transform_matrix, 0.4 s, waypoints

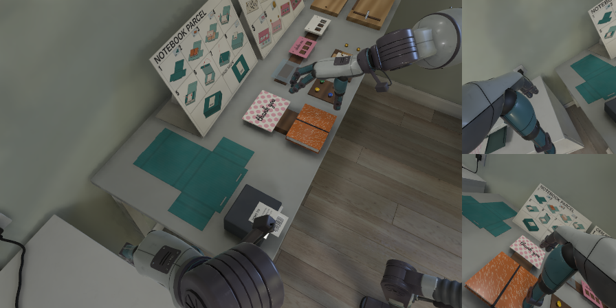R 638 -342 134, 16 1 -99, 98 8 16, 119, tips 21 -14 152, 30 130 154, 6 130 154. L 712 299 262, 0 0 -100, -100 0 0, 119, tips 21 13 152, 30 -130 154, 6 -130 154. Base. Camera 575 375 836, 24 -49 -84, -89 -45 1
right matrix: -0.081 0.984 0.159 0.638 0.997 0.081 0.007 -0.342 -0.006 0.159 -0.987 0.134; gripper: 0.119; thumb: 0.021 -0.014 0.152; index: 0.030 0.130 0.154; middle: 0.006 0.130 0.154
left matrix: 0.000 -1.000 0.000 0.712 -1.000 0.000 0.000 0.299 0.000 0.000 -1.000 0.262; gripper: 0.119; thumb: 0.021 0.013 0.152; index: 0.030 -0.130 0.154; middle: 0.006 -0.130 0.154
base: 0.000 0.000 0.000

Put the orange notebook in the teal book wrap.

right matrix: 0.068 0.998 0.004 0.604 0.998 -0.068 0.001 -0.358 0.001 0.004 -1.000 0.116; middle: 0.006 0.130 0.155
left matrix: 0.001 -1.000 0.000 0.713 -1.000 -0.001 0.000 0.299 0.000 0.000 -1.000 0.262
